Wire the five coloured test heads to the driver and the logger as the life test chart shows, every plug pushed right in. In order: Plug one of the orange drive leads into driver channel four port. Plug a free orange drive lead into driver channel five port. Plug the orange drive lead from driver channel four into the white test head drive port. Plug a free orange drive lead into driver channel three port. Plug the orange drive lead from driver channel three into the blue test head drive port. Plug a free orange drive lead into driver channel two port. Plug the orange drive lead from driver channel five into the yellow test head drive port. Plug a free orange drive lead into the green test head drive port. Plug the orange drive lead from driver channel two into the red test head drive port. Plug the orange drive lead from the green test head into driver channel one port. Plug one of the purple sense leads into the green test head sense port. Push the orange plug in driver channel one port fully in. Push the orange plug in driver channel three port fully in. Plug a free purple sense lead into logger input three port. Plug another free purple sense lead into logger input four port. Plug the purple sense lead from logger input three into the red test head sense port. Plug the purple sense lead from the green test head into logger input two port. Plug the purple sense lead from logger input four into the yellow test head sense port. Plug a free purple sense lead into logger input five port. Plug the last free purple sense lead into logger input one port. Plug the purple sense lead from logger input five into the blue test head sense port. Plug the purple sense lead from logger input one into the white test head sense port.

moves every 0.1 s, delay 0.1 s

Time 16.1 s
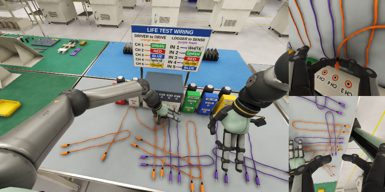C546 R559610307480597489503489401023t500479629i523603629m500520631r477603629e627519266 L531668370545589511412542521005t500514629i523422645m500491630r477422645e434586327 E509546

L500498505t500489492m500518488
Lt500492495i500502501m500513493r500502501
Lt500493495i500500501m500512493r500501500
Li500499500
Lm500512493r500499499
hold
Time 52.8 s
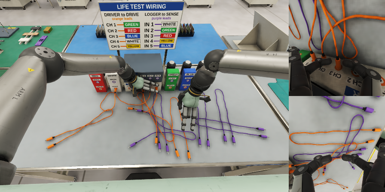C553 R544648339480597488509490401023t500479629i523602629m500519631r477602629e613549307 L496665386542589515409540513024t500522629i523402633m500480631r477403634e427559323 E498553

R494498500 L494489489i500496496
R490497501 L490485477r500498498
R487497502 L487482464499499500500
R483497503 L484483454499495500500i500496496
R480498504 L481486447500490501500i500496496
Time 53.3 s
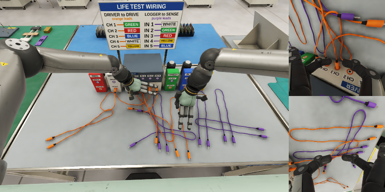C553 R539647340480597488509489401023t500479629i523602629m500519631r477602629e610549309 L492658374541590516409540512023t500522629i523401632m500480631r477398629e416553321 E498553

R477498506 L474490450500483503500
R473498507 L466493457499477504500
R470498508 L460495464499474503500e471493485
R469499509 L458495468499474504500
R468499509 L456496469498474504500
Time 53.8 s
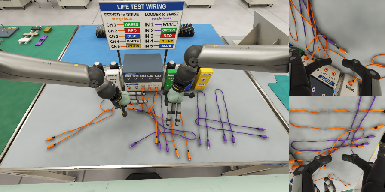C553 R525647345480597488509489401023t500479629i523602629m500519631r477602629e600550317 L474654351527591530410535475023t500522629i523401632m500480630r477398629e395548312 E498553

R468499508500501500500 L455496471498473504500
R468499508 L454496472498472504500e484494488
R469499508 L455496474497473504500e487492489
R469500509 L454496475497473504500e486495488
R469501509 L453496475497473503500e483501486
